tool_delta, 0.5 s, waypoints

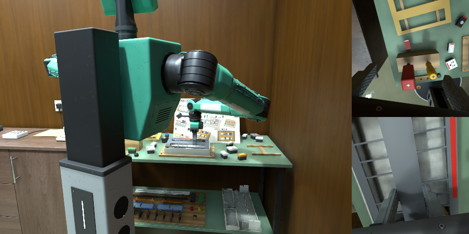R 99 399 1285, -2 100 4, 13 -4 99, 40. L -313 115 1459, 0 100 0, 89 0 -46, 110. Base. Camera 459, 0 20 98, 100 2 0

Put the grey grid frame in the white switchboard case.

R498498504499498500477 L500501499500500500500 B500499500
